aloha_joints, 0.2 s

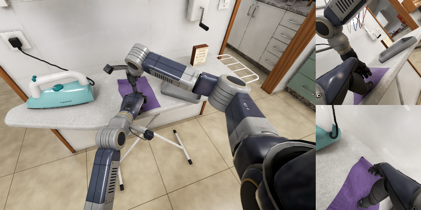R joints 21 78 -75 68 48 -73 45, 660 -104 913, -2 0 -100, 100 0 -2, 90, tips 15 -6 124, 21 99 125, 4 100 125, -12 100 122, -28 99 105. L joints -55 20 27 95 7 -36 -16, 544 -116 901, 54 -37 -76, -62 43 -65, 14, tips 11 -33 123, 21 -62 125, 4 -62 126, -13 -63 122, -28 -65 109. Torso joints 516. Camera 108 -28 1377, 64 -23 -73, -34 -94 0
[-0.952, 0.356, 0.476, 1.658, 0.118, -0.634, -0.275, 0.14, 0.011, -0.033, 0.123, 0.021, -0.062, 0.125, 0.004, -0.062, 0.126, -0.013, -0.063, 0.122, -0.028, -0.065, 0.109, 0.373, 1.368, -1.314, 1.179, 0.840, -1.269, 0.793, 0.94, 0.015, -0.006, 0.124, 0.021, 0.099, 0.125, 0.004, 0.100, 0.125, -0.012, 0.100, 0.122, -0.028, 0.099, 0.105, 0.516]

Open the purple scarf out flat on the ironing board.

[-0.955, 0.347, 0.476, 1.657, 0.116, -0.637, -0.271, 0.29, 0.014, -0.020, 0.126, 0.021, -0.062, 0.125, 0.004, -0.062, 0.126, -0.013, -0.064, 0.122, -0.028, -0.065, 0.109, 0.380, 1.335, -1.326, 1.191, 0.818, -1.255, 0.802, 0.94, 0.015, -0.006, 0.124, 0.021, 0.099, 0.126, 0.004, 0.100, 0.125, -0.012, 0.099, 0.122, -0.028, 0.100, 0.105, 0.516]
